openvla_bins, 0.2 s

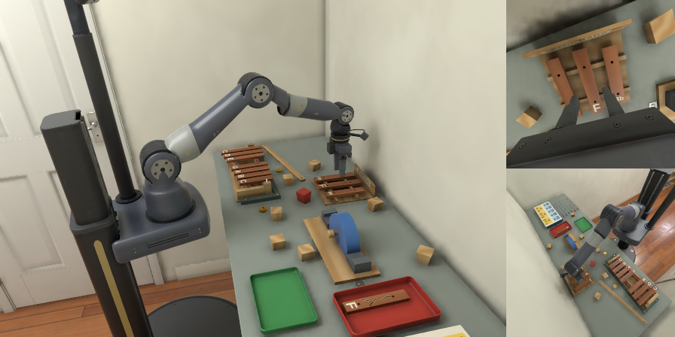R 325 6 1360, 8 89 44, 13 43 -89, 45. Base. Camera 737, -9 -89 -45

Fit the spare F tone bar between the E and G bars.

129 142 138 128 128 128 104 128 128 128
